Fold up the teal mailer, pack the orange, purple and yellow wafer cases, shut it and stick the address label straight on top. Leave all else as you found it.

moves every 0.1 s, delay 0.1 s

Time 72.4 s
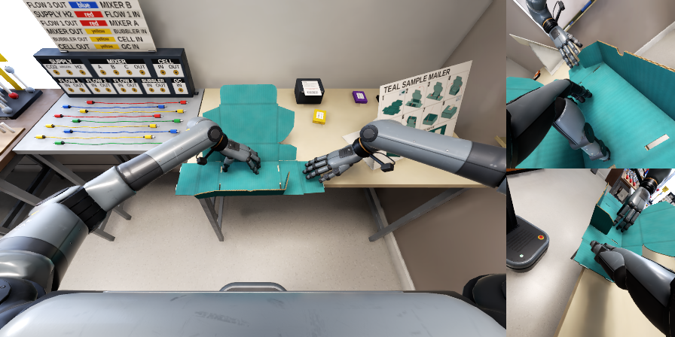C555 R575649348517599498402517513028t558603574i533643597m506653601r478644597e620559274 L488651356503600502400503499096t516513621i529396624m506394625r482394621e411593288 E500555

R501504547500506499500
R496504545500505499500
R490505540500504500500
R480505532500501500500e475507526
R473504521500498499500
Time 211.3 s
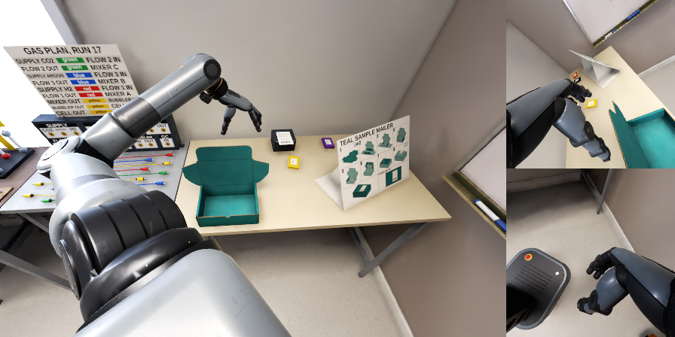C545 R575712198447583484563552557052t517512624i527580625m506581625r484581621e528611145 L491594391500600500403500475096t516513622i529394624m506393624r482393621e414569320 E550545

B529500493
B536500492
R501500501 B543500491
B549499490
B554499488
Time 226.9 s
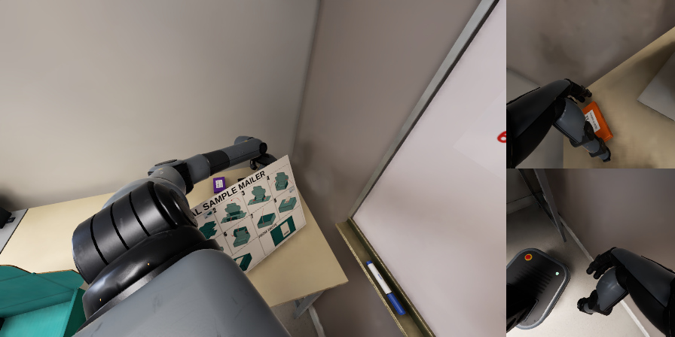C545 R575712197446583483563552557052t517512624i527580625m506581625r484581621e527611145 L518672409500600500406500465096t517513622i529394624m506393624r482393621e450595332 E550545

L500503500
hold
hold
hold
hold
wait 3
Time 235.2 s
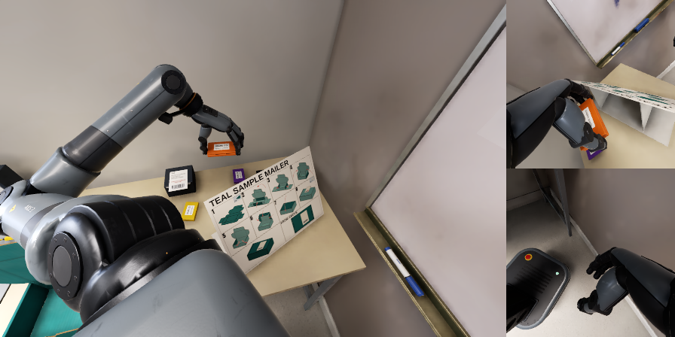C545 R575713197446583483563553557052t517512624i527580625m506581625r484581621e528611146 L477594363500600499400500492080t516500624i528403624m506403624r483403621e405576300 E550545

B438499511
B434499512
B432499513
B430499513
B429499514
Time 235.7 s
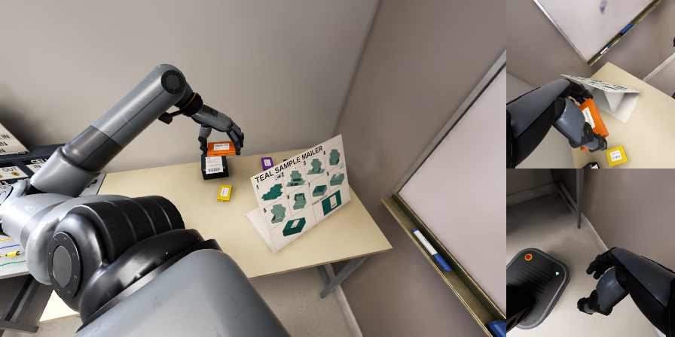C545 R575713197446583483563552557052t517512624i527580625m506581625r484581621e527611145 L477594363500600499400500492080t516500624i528403624m506403624r483403621e402576298 E550545

B428499513
B430499513
B431499513
B434499513
B438499512
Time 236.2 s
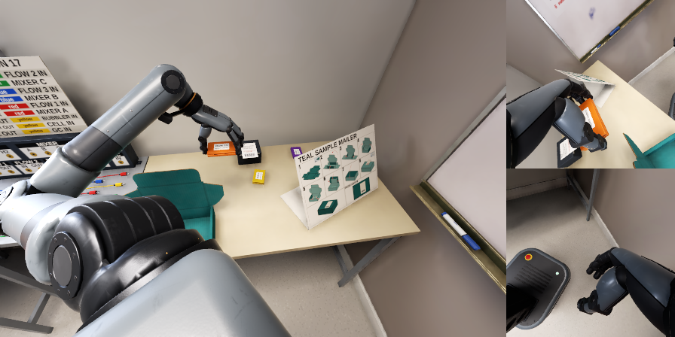C545 R575713197446583483563552557052t517512624i527580625m506581625r484581621e530611147 L477594363500600500400500492080t516500624i528403624m506403624r483403621e406576301 E550545

B441499511
B447500509
B452500508
B459500508
B465500508
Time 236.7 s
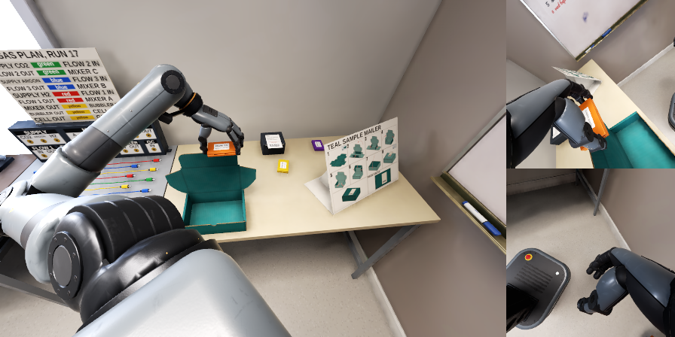C545 R575713198447583484564552557052t517512624i527580625m506581625r484581621e528611146 L477594364500600500400500492080t516500624i528403624m506403624r483403621e403576298 E550545

B473500506
B480500504
B488500503
hold
hold
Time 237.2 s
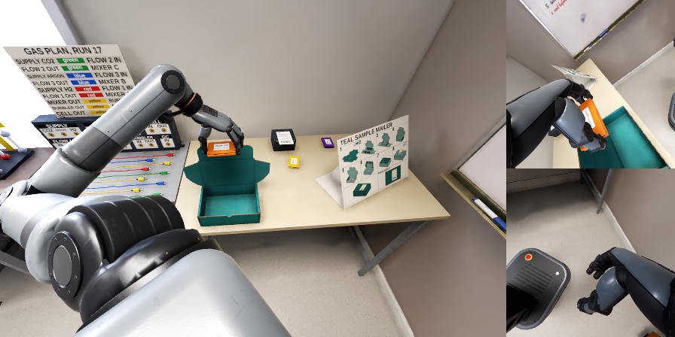C545 R575713198447583484564552557052t517512624i527580625m506581625r484581621e528611146 L477594364500600500400500492080t516500624i528403624m506403624r483403621e403576298 E550545

L502504502
L501523500
L500544498
L500553498
L500554499e500509488
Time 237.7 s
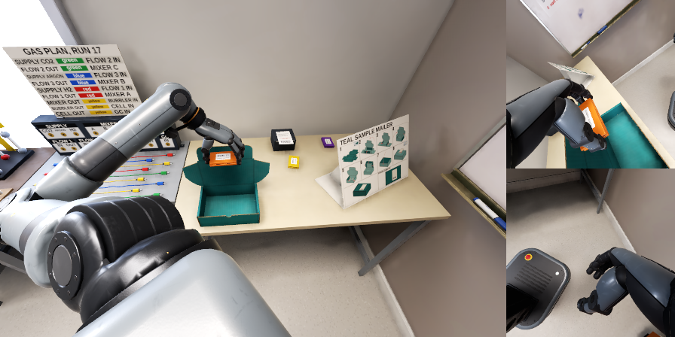C545 R575713198446583483563552557052t517512624i527580625m506581625r484581621e527611145 L477609363500600499400500492080t516500624i528403624m506403624r483403621e403580294 E550545

L501555499e500508490
L502555499
L501555499
L501554499
L501554499501500500500
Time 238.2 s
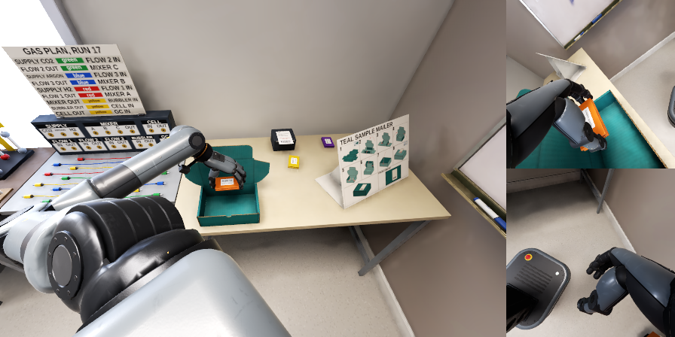C545 R575712197446583483563552557052t517512624i527580625m506581625r484581621e527611145 L478640363500600499400500492080t516500624i528403624m506403624r483403621e404586291 E550545

L501554500
L501554501
L500552501
L499542501
L500529500
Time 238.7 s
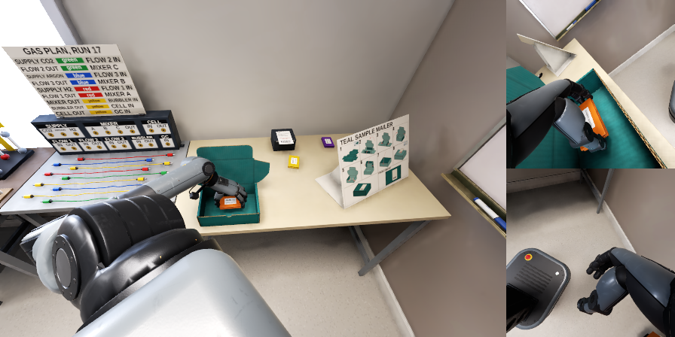C545 R575712197446583483563552557052t517512624i527580625m506581625r484581621e527611145 L478666363500600499400500492080t516500624i528403624m506403624r483403621e409593291 E550545

L500519500
L500512500
L500505500
hold
hold
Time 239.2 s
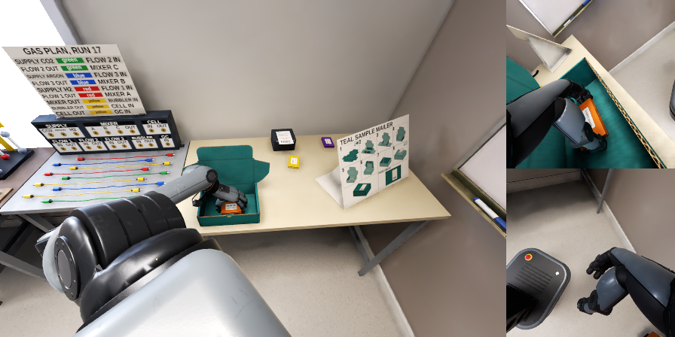C545 R575712197446583483563552557052t517512624i527580625m506581625r484581621e527611145 L478674364500600500400500492080t516500624i528403624m506403624r483403621e412597292 E550545

L500500500
hold
hold
L500501500
hold
hold
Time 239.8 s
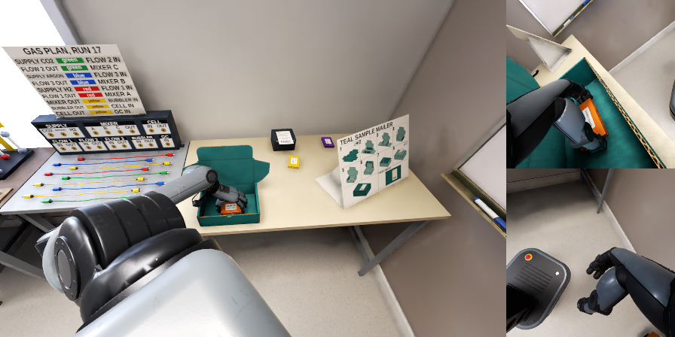C545 R575712197446583483563552557052t517512624i527580625m506581625r484581621e527611145 L478674364500600500400500492080t516500624i528403624m506403624r483403621e412597292 E550545

hold
L500501500
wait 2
L500500500t501491501i500505501m500502501r499501500
Lt501500500i500501500m500501500r500500501
Lt500501500i500499500m500499500r500499500
Lt500501500i500498500m500498500r500498500
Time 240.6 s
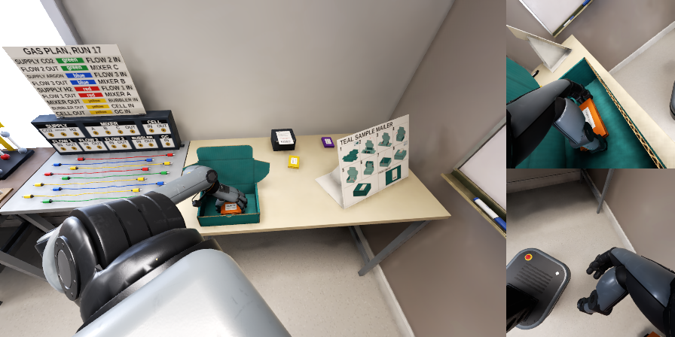C545 R575712197446583483563552557052t517512624i527580625m506581625r484581621e527611145 L478674364500600500400500492083t517502623i528402624m506403624r483403621e412597292 E550545

Lt500501500i500497500m500497500r500497500
Lt500502500i500497500m500496500r500497500
Lt500508499i500496500m500491500r499493500
Lm500491500r500495500
Li500498500m500492500
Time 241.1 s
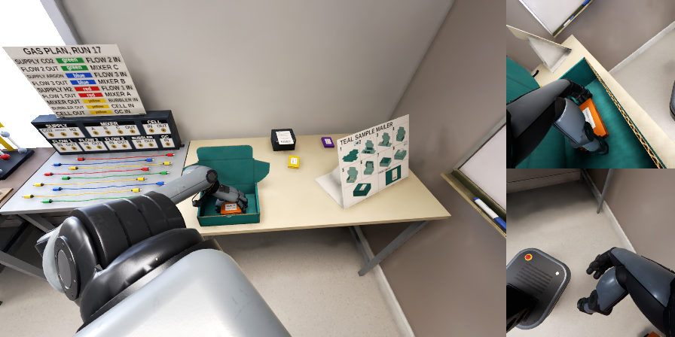C545 R575712197446583483563552557052t517512624i527580625m506581625r484581621e527611145 L478674364500600500400500492096t517509623i529396624m506394624r482396621e412597292 E550545

Lm500498500
Lm500502500
hold
L499490499
L498472498
L499456497t500499500i500501500m500504500r500502500
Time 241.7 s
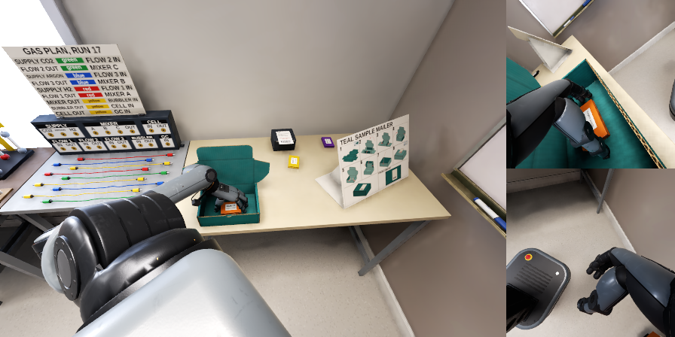C545 R575712197446583483563552557052t517512624i527580625m506581625r484581621e527611145 L477668363500600500400500492096t517510622i529396624m506394624r482395621e410595291 E550545

L502448496
L509447497t500497501i500501500m500501500r500503500
L518449499t500498501i500497499m500502500
L529456502t500496501i500498499m500501500r500503500
L540465504t500492502i500499500m500502501r500502500
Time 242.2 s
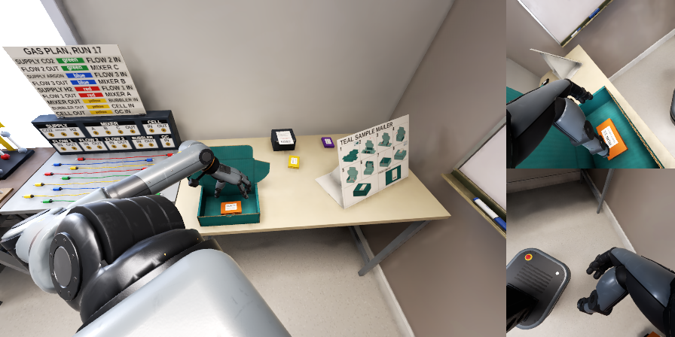C545 R575712198446583483563552557052t517512624i527580625m506581625r484581621e527611145 L483643362500600500400500492093t517508623i528401626m506397624r483399621e406588291 E550545

L546470506500501500500t500498500i500499499m500503500
L549472506t500499500i500497499m500501500r500502500
L549473505t500496501i500499500m500502500r500503500
L548473505t500500499i500499499m500503500
L546473509t500499499m500505500r500503500
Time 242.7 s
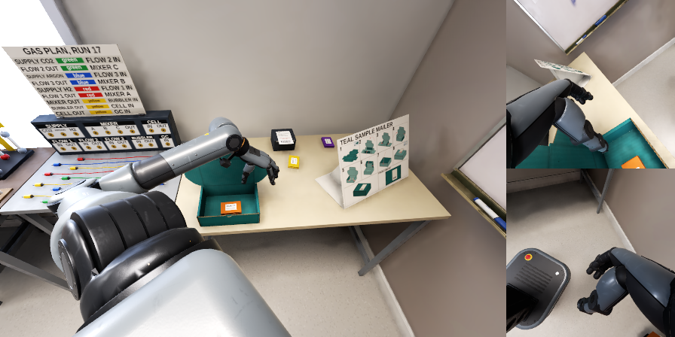C545 R575712197446583483563552557052t517512624i527580625m506581625r484581621e527611145 L508627365499600500400499493085t517502625i528402626m506400625r483402621e413587308 E550545

L544474517500501499500i500501499
L535477529500502499500t500499500i500502499m500503500r500502500
L521483543500502499500i500503499
L508489552500503499500t500494501i500501500m500502500r500501500
L499493555500503499500t500499500i500501500m500501500
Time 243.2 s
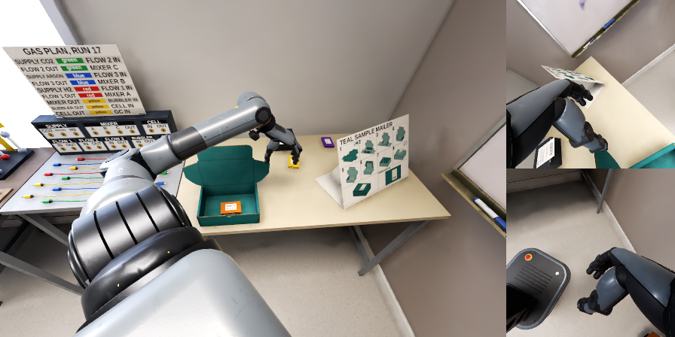C545 R575712197446583483563552557052t517512624i527580625m506581625r484581621e527611145 L525615380499600500400499495080t517501624i528405625m506405625r483405621e429583328 E550545

L496495555501503499500t500498500i500503500m500501500r500501500
L496495555501503500500t500494500i500506500m500502500r500501500
L497496542501503500500t500499500i500501500m500501500
L499498520t500502500
L499500504m500499500
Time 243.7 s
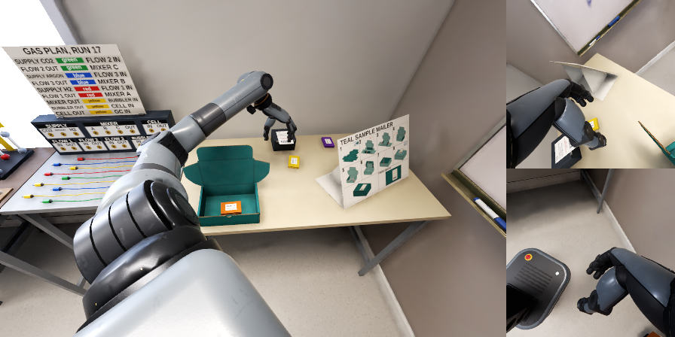C545 R575712197446583483563552557052t517512624i527580625m506581625r484581621e527611145 L524613406500600499400500501072t517496624i528408625m506407625r483406621e446579339 E550545

Li500499500
hold
B502500500
B509500500
B518500499
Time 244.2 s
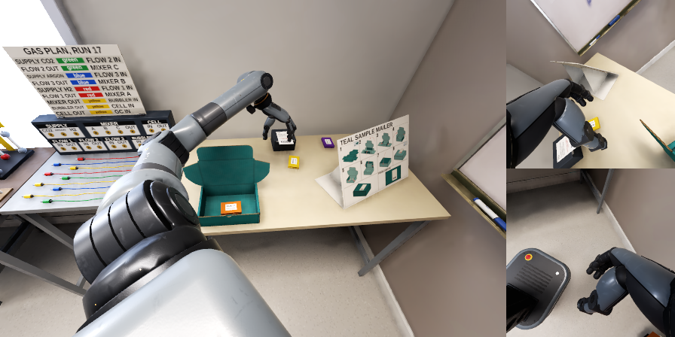C545 R575712198447583484564552557052t517512624i527580625m506581625r484581621e528611146 L524612407501600500400501501076t517499624i528407625m506406625r483406621e448579341 E550545

B528500498
B537500498
B546500497
B553500497
B558500497
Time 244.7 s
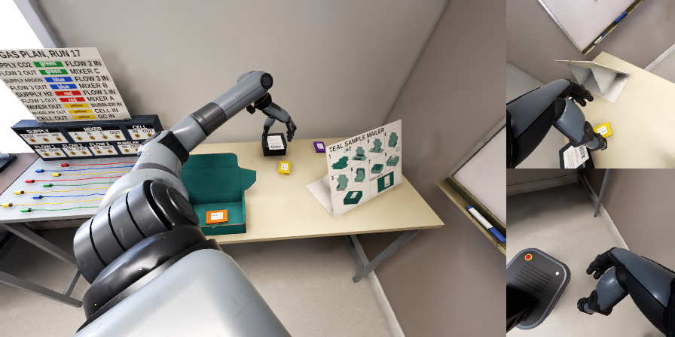C545 R575712198447583484563552557052t517512624i527580625m506581625r484581621e525611143 L524612407500600500400500501076t517499624i528407625m506406625r483406621e445579338 E550545

B562500497
B567500496
B569500496
B569500496
B568500497
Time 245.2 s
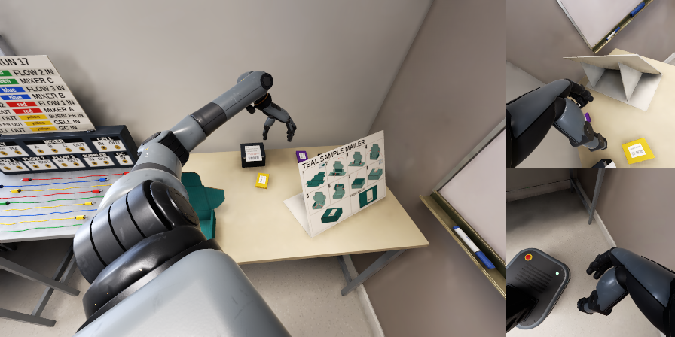C545 R575712197446583483563552557052t517512624i527580625m506581625r484581621e527611145 L524613407500600500400500501076t517499624i528407625m506406625r483406621e447579340 E550545

B566500497
B562500497
B556500497
B550500497
B543500498
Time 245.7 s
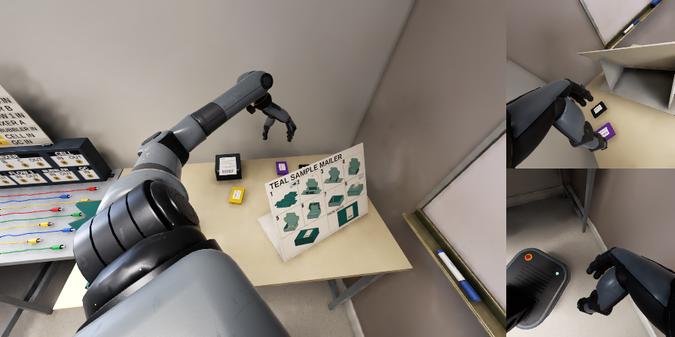C545 R575712197446583483563553557052t517512624i527580625m506581625r484581621e526611144 L524613406500600500400500501076t517499624i528407625m506406625r483406621e446578339 E550545

B535500498
B526500499
B516500500
hold
L497498498
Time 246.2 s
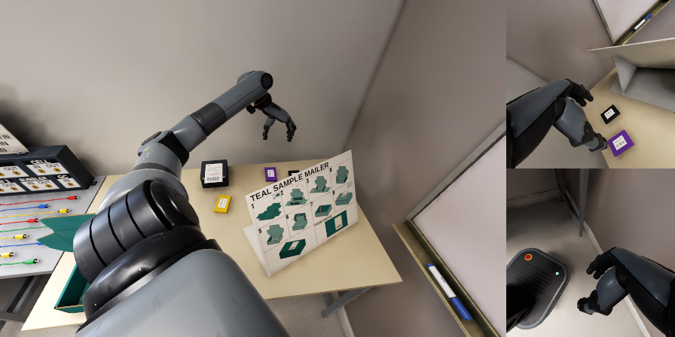C545 R574712197446583483563553557052t517512624i527580625m506581625r484581621e526611144 L523613406500600500400500501076t517499624i528407625m506406625r483406621e446578339 E550545

hold
hold
hold
hold
L500521503501499500500
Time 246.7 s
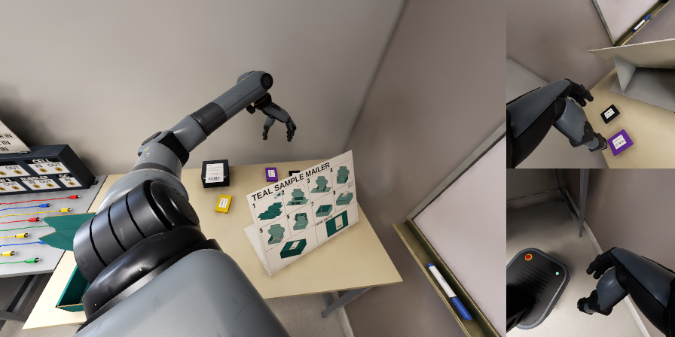C545 R575712197446583483563552557052t517512624i527580625m506581625r484581621e527611145 L524613407500600500400500501076t517499624i528407625m506406625r483406621e447578340 E550545

L498541504502499500500
L498551505502499500500
L499550506503499500500
L500551505503499500500
L500551503502499500500
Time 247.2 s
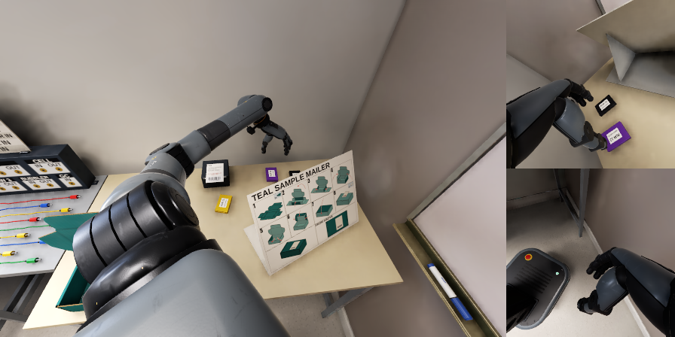C545 R575712197446583483563552557052t517512624i527580625m506581625r484581621e527611145 L523638410500600504400500499076t517499624i528407625m506406625r483406621e450587337 E550545

R500500499 L500550501
L500546500
L500528500
L500509500
L500500500501500500500
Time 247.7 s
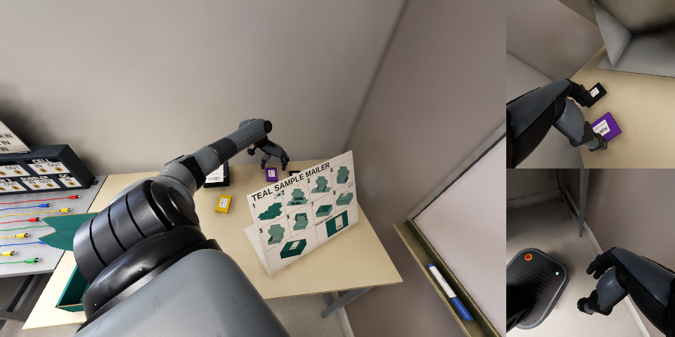C545 R575712197446583483563552557052t517512624i527580625m506581625r484581621e527611145 L523656410500600504400500498076t517499624i528407625m506406625r483406621e456593335 E550545

hold
L500502499
L500518499
L499533499i500501500m500501500r500501500
L499531500501500501500t500498500i500502500
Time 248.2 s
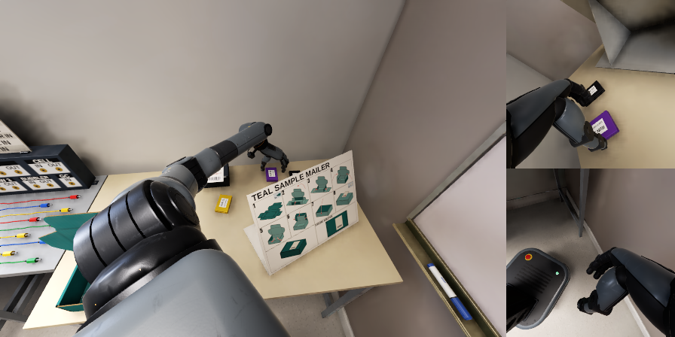C545 R575712197446583483563552557052t517512624i527580625m506581625r484581621e527611145 L523664410500600505400500498076t517499624i528407625m506406625r483406621e459595334 E550545

L500522500t500500499m500502500r500502500
L500517500t500499500m500501500
L499516499t500493500i500505500m500503500
L500509499t500499500i500500499m500501500
L500503500t500501500i500499500
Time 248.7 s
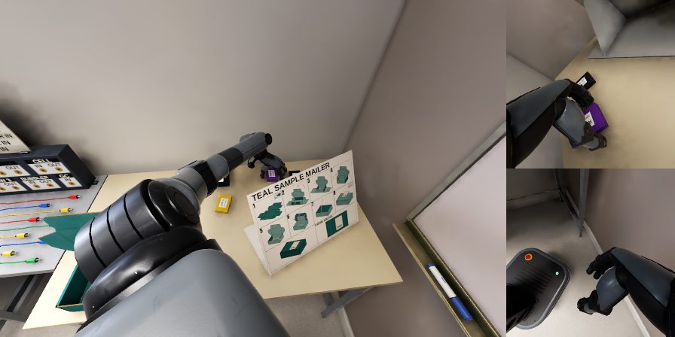C545 R575712197446583483563552557052t517512624i527580625m506581625r484581621e527611145 L523673410499600506400499499068t517495624i527412625m506409625r483408621e464597334 E550545

hold
Lt500495500i499508500m500506500r500505500
Lt500489500i499512500m500511500r501511500
Li499512500m500512500r501512500
Lt500490500i499510500m500512500r501512500
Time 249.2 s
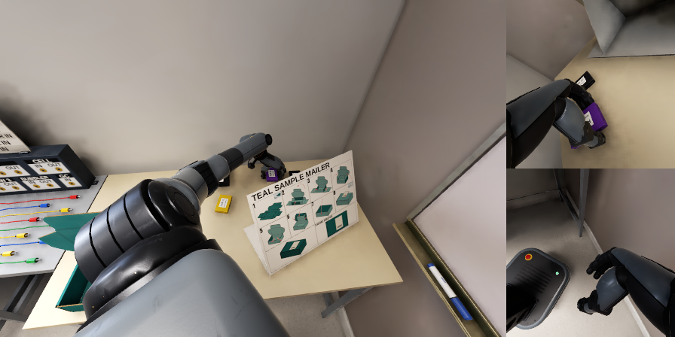C545 R575712197446583483563552557052t517512624i527580625m506581625r484581621e527611145 L523673410499600506400499498056t517490624i527418625m506417625r484416621e464597334 E550545

Lt500503500i500499500m500505500r500505500
Lt500498500i500501500m500499500r500505500
Lt500490499i500503499m500499499r500501500
Lt501482498i499508499m500501499r500501500
Lt501484498i499508499m500504499r500503499
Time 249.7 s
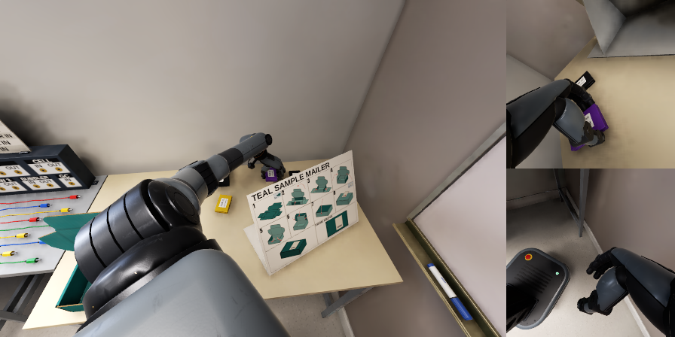C545 R575712197446583483563552557052t517512624i527580625m506581625r484581621e527611145 L523673410499600506400499498051t517488624i526421624m506421624r485422621e464597334 E550545

Lt501484498i499511499m500507499
L500500500
hold
Lm500505499
hold
hold
L501500501
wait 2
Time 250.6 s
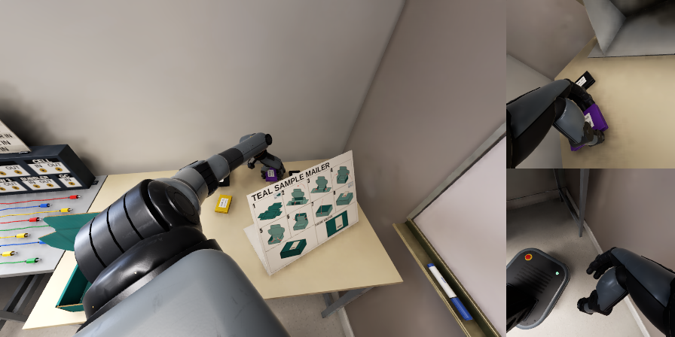C545 R575712197446583483563552557052t517512624i527580625m506581625r484581621e527611145 L523673410499600506400499498050t517489624i526422625m506422624r485423621e465597334 E550545

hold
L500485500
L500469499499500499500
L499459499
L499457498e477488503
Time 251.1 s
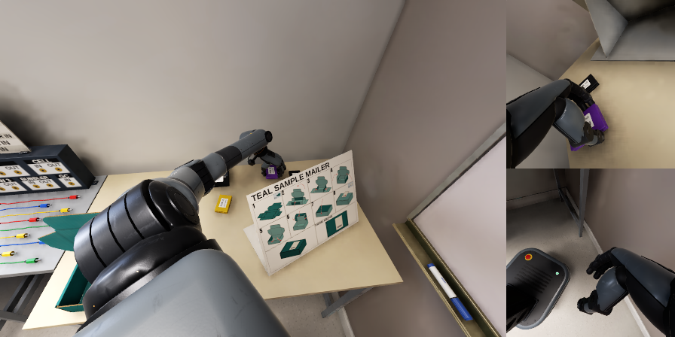C545 R575712197446583483563552557052t517512624i527580625m506581625r484581621e527611145 L523667410500600505400500498050t517489624i526422625m506422624r485423621e460596334 E550545

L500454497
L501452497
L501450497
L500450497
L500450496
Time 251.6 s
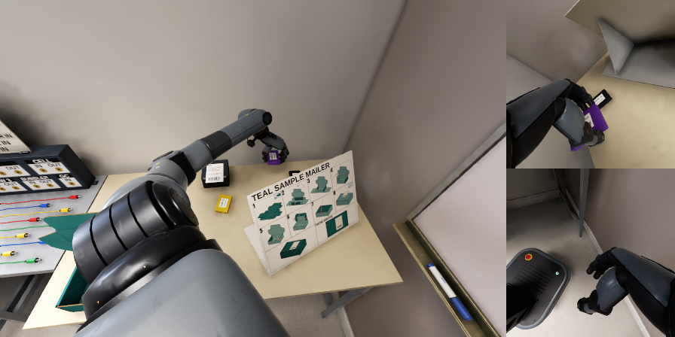C545 R575712197446583483563552557052t517512624i527580625m506581625r484581621e527611145 L523639409500600506400500498048t517488623i526423625m506422624r485423621e448587336 E550545

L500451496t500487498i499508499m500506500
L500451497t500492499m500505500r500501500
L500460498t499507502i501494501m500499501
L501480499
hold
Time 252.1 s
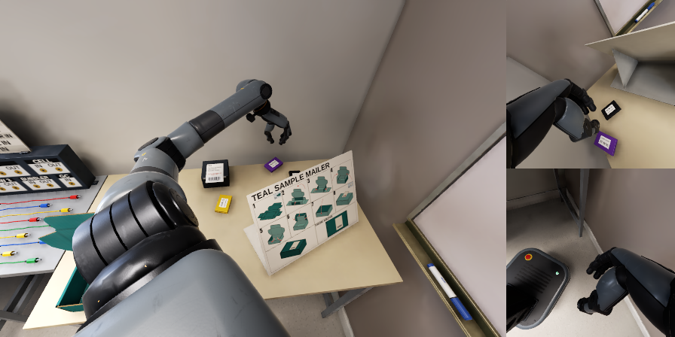C545 R575712197446583483563552557052t517512624i527580625m506581625r484581621e527611145 L523615407500600506400500499027t517473623i526431624m506429624r485426620e444580338 E550545

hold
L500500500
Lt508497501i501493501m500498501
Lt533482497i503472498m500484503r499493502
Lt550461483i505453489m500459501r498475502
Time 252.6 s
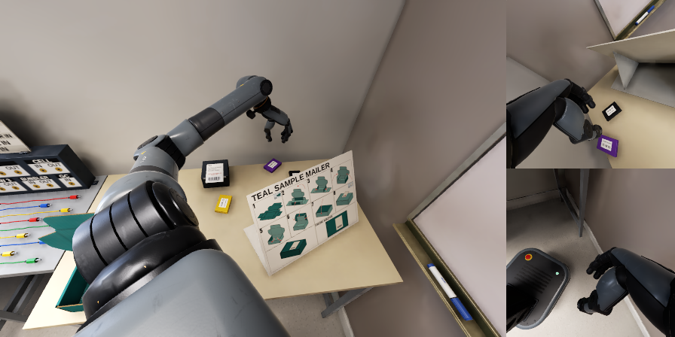C545 R575712197446583483563552557052t517512624i527580625m506581625r484581621e527611145 L523615407500600505400500499036t519479624i526425625m506426625r485426620e445580338 E550545

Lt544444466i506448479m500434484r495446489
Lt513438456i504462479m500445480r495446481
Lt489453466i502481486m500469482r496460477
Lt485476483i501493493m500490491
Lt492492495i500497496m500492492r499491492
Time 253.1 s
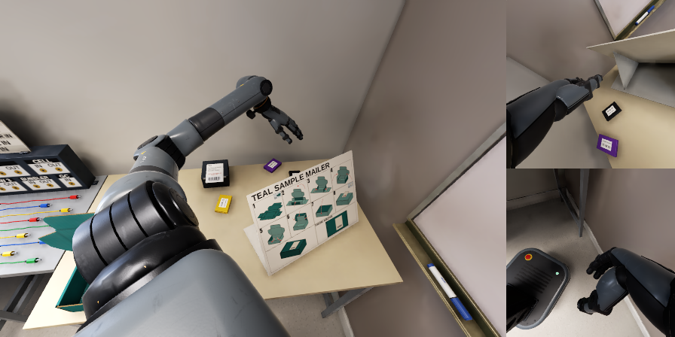C545 R575712197446583483563552557052t517512624i527580625m506581625r484581621e527611145 L523615407500600505400500499028t565402577i533362602m506354609r479362603e444580338 E550545

Lt495497498i501495495r500496496
L494509499500494500500
L486520497499487501500m500499498r500499498
L482527495498483502500r500498497
L482528495498482501500
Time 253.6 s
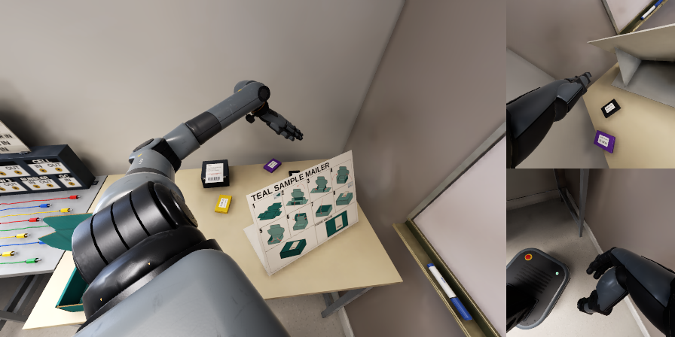C545 R575713197446583483563552557052t517512624i527580625m506581625r484581621e527611145 L520619406499600504401499489028t558397574i533357597m506348602r478358600e441582336 E550545

L484528496498481501500
L486528497498481502500
L487528497498482502500
L488528497499482502500r500497497
L489529498499482502500
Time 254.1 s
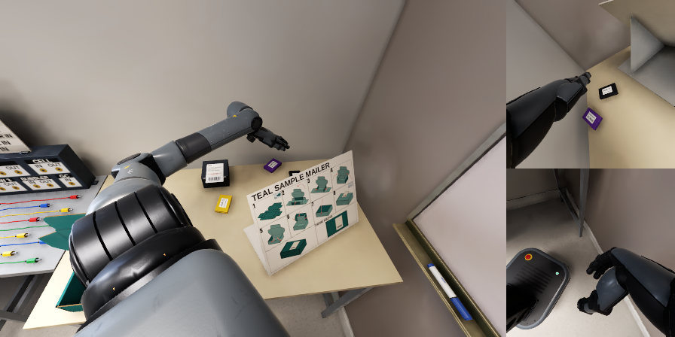C545 R575712197446583483563552557052t517512624i527580625m506581625r484581621e527611145 L512634404496600499411496455029t558397574i533357597m506347601r478358600e433587328 E550545

L490529499498482501500r500497496
L492535502498484501500r500498497
L495544505499486501500r500500499
L500550509500491501500r500501501
L504553510r500501501
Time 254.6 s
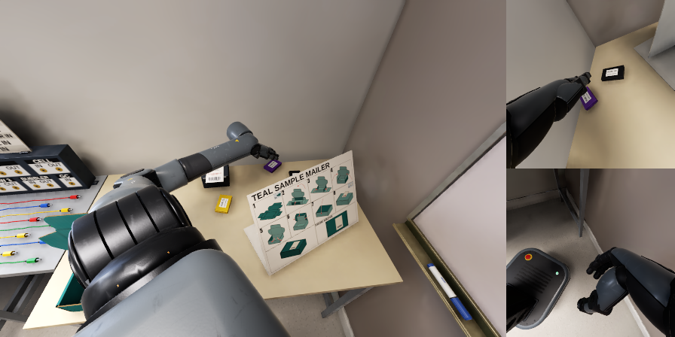C545 R575712197446583483563552557052t517512624i527580625m506581625r484581621e527611145 L507653405495600494429492430029t558397574i533357597m506347601r478355596e434595323 E550545

L504538507
L502516503
hold
hold
hold
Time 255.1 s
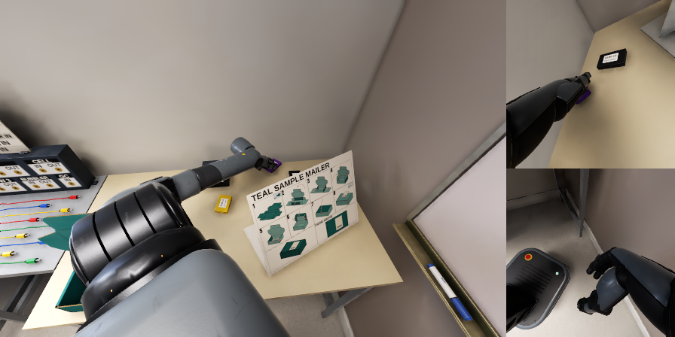C545 R575712197446583483563552557052t517512624i527580625m506581625r484581621e527611145 L508669408494600494431491428029t558397574i533357597m506347601r478356597e441600323 E550545

hold
L501505501
L501510500
L500512499
L500511500500500500500
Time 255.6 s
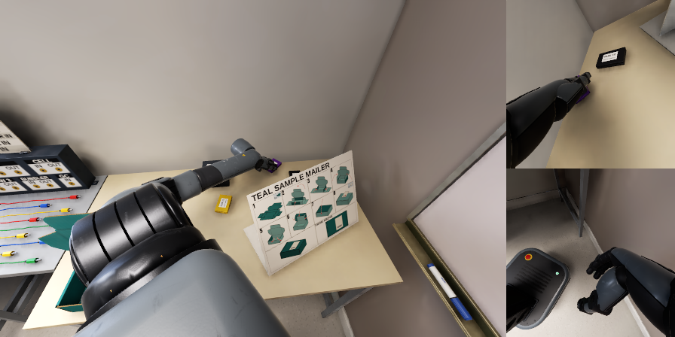C545 R575712197446583483563552557052t517512624i527580625m506581625r484581621e527611145 L508671408494600494431491428029t558397574i533357597m506347601r478356597e443601323 E550545

L500507500
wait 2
L500500500
hold
L500501500
L500502500
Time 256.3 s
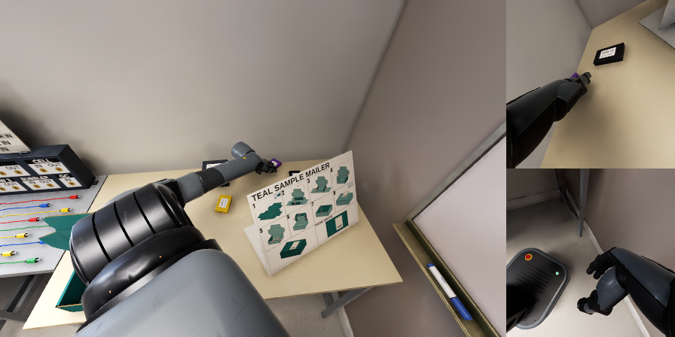C545 R575712197446583483563552557052t517512624i527580625m506581625r484581621e527611145 L508674408494600494431491428029t558397574i533357597m506347601r478356597e444602323 E550545

L500502500
L500502500m500501502
L500502500
L500502499m500501502
L499502495
